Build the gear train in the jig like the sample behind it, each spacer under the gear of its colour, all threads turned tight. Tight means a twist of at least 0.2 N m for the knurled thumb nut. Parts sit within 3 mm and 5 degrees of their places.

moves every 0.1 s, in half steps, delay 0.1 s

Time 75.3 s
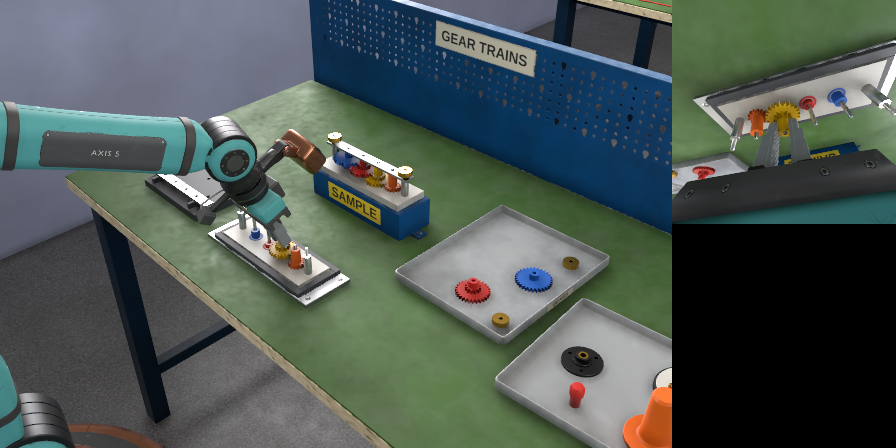C535 R466695525530593523439500579015

R499502498500534500500
R499502498500536500500
R499504498
R499506498500514500500
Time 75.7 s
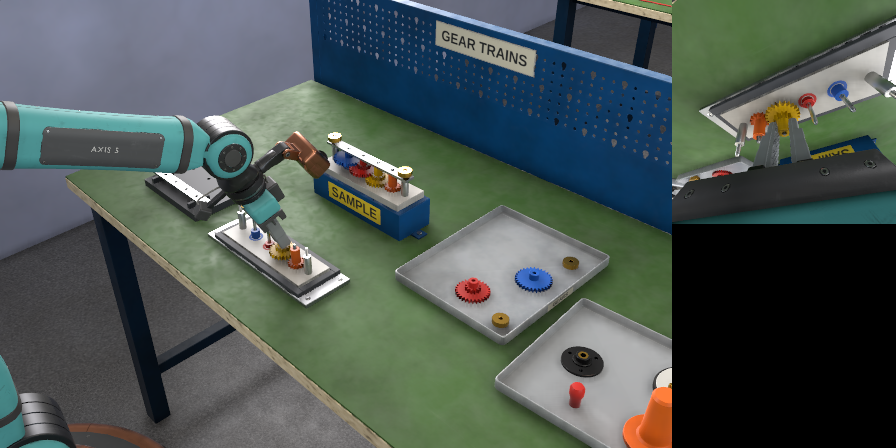C535 R466696525533593518453500588015

R499506498500502500500
R497506500
R497506500
hold
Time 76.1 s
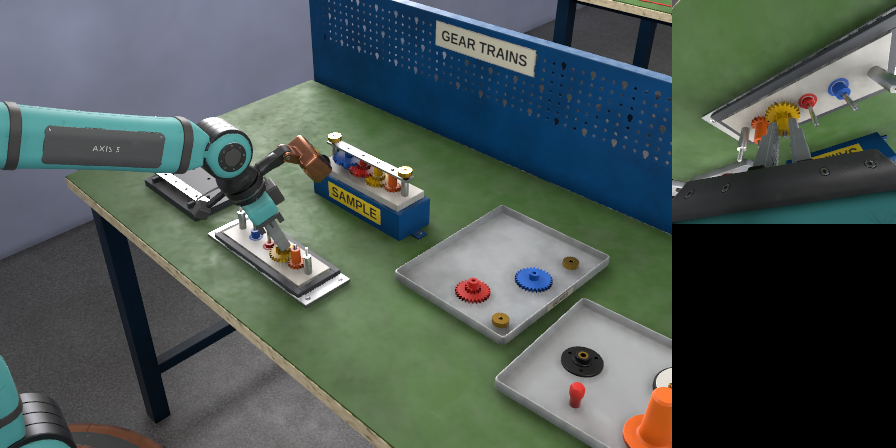C535 R466697525534593516458500591015

hold
R499498498500500500500
hold
hold
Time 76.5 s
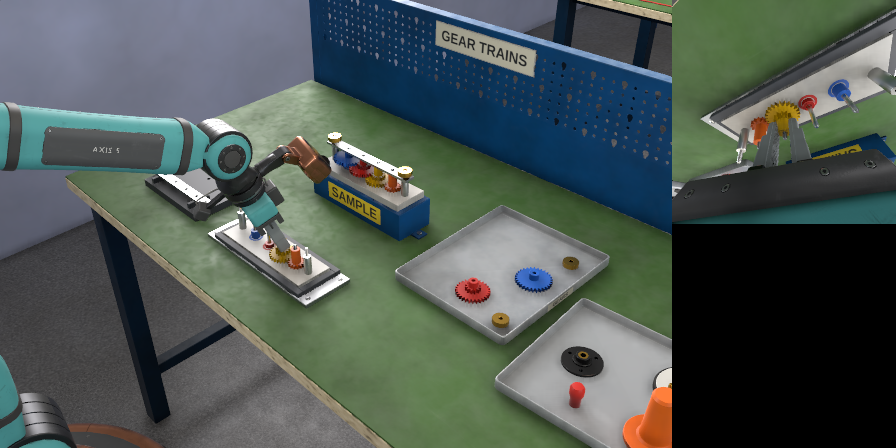C535 R466697525534593516458500591015

hold
hold
R499498498500500500510
hold
hold
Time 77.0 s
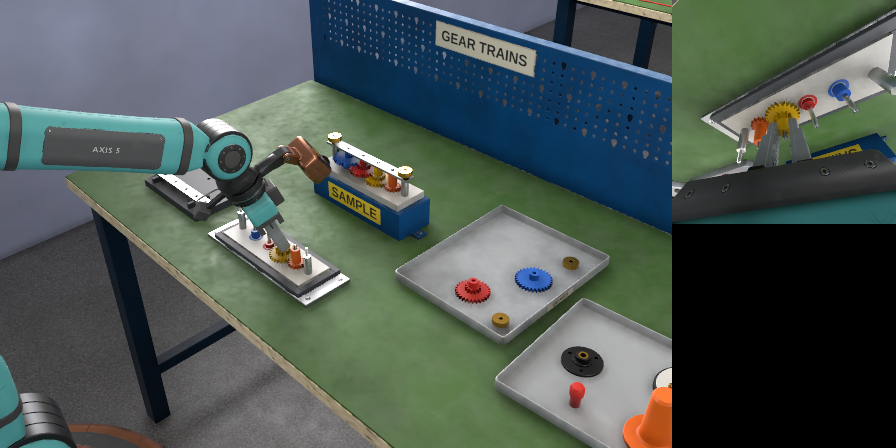C535 R466697525534593516458500591019

hold
R499488498
R499468498
R503448497
R512438495
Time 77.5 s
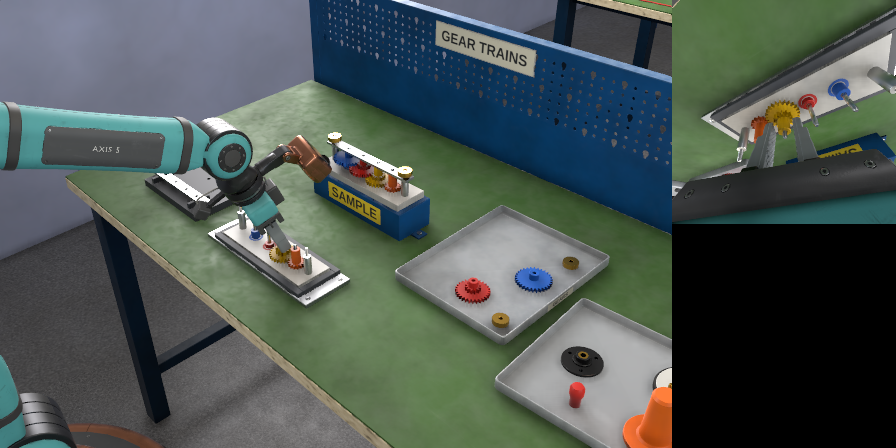C535 R466696525534593516458500591025

R532438489500502500504
R564444480500504500500
R597456469500506500500
R623468460500508500500
